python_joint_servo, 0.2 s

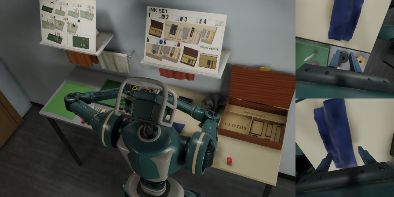R joints 63 -4 -80 80 62 -96 -6, 392 106 61, -1 0 -100, 100 -6 0, 80. L joints 81 75 -97 125 84 -72 -41, 349 277 96, 0 -15 -99, -100 0 -1, 29. Torso joints 429. Base. Camera -568 -419 1512, 56 36 -75, 39 -91 -15
right.servo_j([1.102, -0.075, -1.402, 1.397, 1.077, -1.676, -0.108])
right.gripper.move(0.080)
left.servo_j([1.416, 1.306, -1.697, 2.173, 1.472, -1.251, -0.712])
left.gripper.move(0.029)
torso.move(0.429)
base.move(0.000, 0.000, 0.000)

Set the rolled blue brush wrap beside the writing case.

right.servo_j([1.101, -0.074, -1.403, 1.396, 1.076, -1.674, -0.109])
right.gripper.move(0.077)
left.servo_j([1.416, 1.306, -1.697, 2.175, 1.470, -1.252, -0.709])
